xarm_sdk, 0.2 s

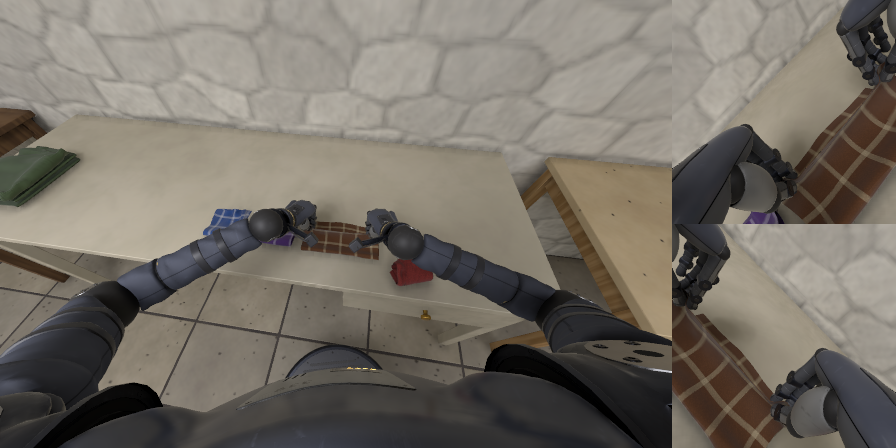R 486 -147 873, 19 2 -98, 98 8 19, 0, tips 16 40 124, 22 51 126, 4 49 126, -13 47 121, -28 48 110. L 529 38 873, 16 -10 -98, -84 51 -19, 0, tips 15 -40 125, 22 -50 126, 3 -48 125, -13 -47 122, -28 -49 109. Base. Head -5 55. Camera 122 -6 1454, 57 -5 -82, -9 -100 0
right.set_servo_cartesian([486.5, -146.7, 872.8, 168.9, -0.1, 94.7])
right.set_gripper_position(0)
right.move_thumb(15.9, 40.0, 124.2)
right.move_index(22.2, 51.0, 125.8)
right.move_middle(4.2, 48.7, 125.6)
right.move_ring(-12.7, 47.0, 121.4)
right.move_little(-28.0, 48.4, 109.5)
left.set_servo_cartesian([529.5, 37.5, 872.6, -169.0, 0.1, -121.6])
left.set_gripper_position(0)
left.move_thumb(14.9, -39.6, 124.5)
left.move_index(21.7, -50.5, 125.7)
left.move_middle(3.3, -47.9, 124.9)
left.move_ring(-12.6, -47.4, 121.9)
left.move_little(-28.0, -48.6, 109.4)
base.move(0.0, 0.0, 0.0)
head.move(-5.0, 55.0)

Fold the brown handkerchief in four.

right.set_servo_cartesian([500.0, -149.8, 859.9, 171.7, -0.1, 94.7])
right.set_gripper_position(4)
right.move_thumb(16.3, 50.7, 120.3)
right.move_index(20.8, 43.0, 122.7)
right.move_middle(4.4, 45.7, 124.2)
right.move_ring(-12.6, 47.4, 121.6)
right.move_little(-27.9, 48.4, 109.5)
left.set_servo_cartesian([543.4, 34.6, 859.9, -171.4, -0.1, -121.6])
left.set_gripper_position(2)
left.move_thumb(16.1, -52.2, 120.6)
left.move_index(19.8, -41.9, 121.8)
left.move_middle(4.0, -45.6, 123.6)
left.move_ring(-12.6, -48.2, 121.8)
left.move_little(-27.9, -49.0, 109.4)
